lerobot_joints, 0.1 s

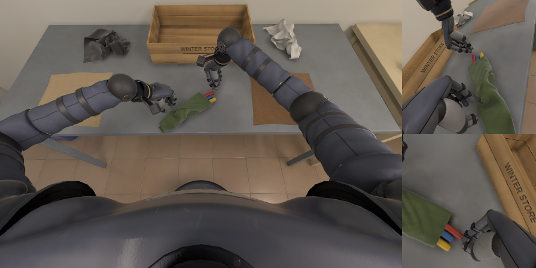R joints 56 15 -57 73 49 -84 10, 583 -60 49, -31 -21 -93, 76 53 -37, 0, tips 15 41 124, 22 51 126, 4 49 125, -13 51 122, -27 53 109. L joints 45 52 -65 119 47 -57 24, 466 134 62, -1 0 -100, -76 65 1, 19, tips 15 -30 124, 21 -64 125, 4 -64 125, -13 -65 121, -28 -67 109. Torso joints 708. Base. Head 0 66. Camera 110 0 596, 41 0 -91, 0 -100 0
{"right_j1.pos": 55.7, "right_j2.pos": 14.8, "right_j3.pos": -57.3, "right_j4.pos": 72.7, "right_j5.pos": 48.8, "right_j6.pos": -83.7, "right_j7.pos": 10.0, "right_grip.pos": 0, "right_thumb_x.pos": 14.5, "right_thumb_y.pos": 40.8, "right_thumb_z.pos": 124.0, "right_index_x.pos": 21.9, "right_index_y.pos": 50.6, "right_index_z.pos": 125.6, "right_middle_x.pos": 3.9, "right_middle_y.pos": 49.3, "right_middle_z.pos": 125.1, "right_ring_x.pos": -12.7, "right_ring_y.pos": 51.2, "right_ring_z.pos": 122.0, "right_little_x.pos": -27.5, "right_little_y.pos": 52.7, "right_little_z.pos": 109.3, "left_j1.pos": 44.7, "left_j2.pos": 51.9, "left_j3.pos": -65.1, "left_j4.pos": 118.7, "left_j5.pos": 47.4, "left_j6.pos": -57.2, "left_j7.pos": 23.9, "left_grip.pos": 20, "left_thumb_x.pos": 14.9, "left_thumb_y.pos": -29.6, "left_thumb_z.pos": 124.4, "left_index_x.pos": 21.3, "left_index_y.pos": -63.6, "left_index_z.pos": 125.1, "left_middle_x.pos": 4.1, "left_middle_y.pos": -63.9, "left_middle_z.pos": 125.3, "left_ring_x.pos": -12.5, "left_ring_y.pos": -64.6, "left_ring_z.pos": 121.3, "left_little_x.pos": -27.9, "left_little_y.pos": -66.5, "left_little_z.pos": 109.4, "t1.pos": 708.4, "forward.pos": 0.0, "left.pos": 0.0, "turn_left.pos": 0.0, "pan.pos": 0.1, "tilt.pos": 65.9}

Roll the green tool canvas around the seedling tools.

{"right_j1.pos": 55.5, "right_j2.pos": 15.0, "right_j3.pos": -57.3, "right_j4.pos": 73.4, "right_j5.pos": 48.7, "right_j6.pos": -84.1, "right_j7.pos": 10.4, "right_grip.pos": 0, "right_thumb_x.pos": 14.7, "right_thumb_y.pos": 44.2, "right_thumb_z.pos": 123.0, "right_index_x.pos": 21.6, "right_index_y.pos": 48.9, "right_index_z.pos": 125.0, "right_middle_x.pos": 3.9, "right_middle_y.pos": 48.8, "right_middle_z.pos": 124.9, "right_ring_x.pos": -12.7, "right_ring_y.pos": 52.1, "right_ring_z.pos": 122.0, "right_little_x.pos": -27.4, "right_little_y.pos": 52.6, "right_little_z.pos": 109.4, "left_j1.pos": 44.1, "left_j2.pos": 50.5, "left_j3.pos": -63.8, "left_j4.pos": 119.7, "left_j5.pos": 43.1, "left_j6.pos": -62.3, "left_j7.pos": 32.3, "left_grip.pos": 29, "left_thumb_x.pos": 14.9, "left_thumb_y.pos": -24.6, "left_thumb_z.pos": 124.4, "left_index_x.pos": 21.3, "left_index_y.pos": -69.6, "left_index_z.pos": 125.1, "left_middle_x.pos": 4.1, "left_middle_y.pos": -69.9, "left_middle_z.pos": 125.3, "left_ring_x.pos": -12.5, "left_ring_y.pos": -69.6, "left_ring_z.pos": 121.3, "left_little_x.pos": -27.9, "left_little_y.pos": -72.5, "left_little_z.pos": 109.4, "t1.pos": 708.4, "forward.pos": -0.1, "left.pos": 0.0, "turn_left.pos": 0.0, "pan.pos": 0.0, "tilt.pos": 65.9}
